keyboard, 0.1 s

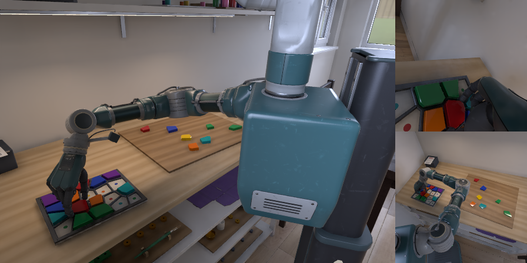R -312 477 540, 0 100 1, -13 1 -99, 36, tips 15 11 125, 15 79 125, 6 45 63, -10 43 56, -22 42 51. Base. Camera 503, 1 42 91, 100 -2 0

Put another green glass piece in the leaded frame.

> z3 middle 0 -1 3 ring 0 -1 3 little 0 0 2
